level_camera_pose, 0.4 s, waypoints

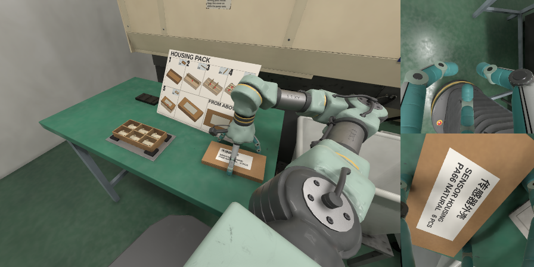R 128 426 376, 0 100 -1, 39 1 92, 142, tips 0 -84 146, 73 42 145, -74 42 145. L -511 372 -42, -17 84 52, -1 -52 85, 31, tips 0 23 146, 20 -12 147, -20 -12 146. Base. Head -48 41. Camera 441, 0 66 75, 100 0 0
R532606344500600499539501592142t500500500i500500500m500500500 L372593239483584552499448585031t500500500i500500500m500500500 B500500500 E500500

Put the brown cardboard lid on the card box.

R532606344500600499539501592135t500503500i490494503m510494503 Lm501501500
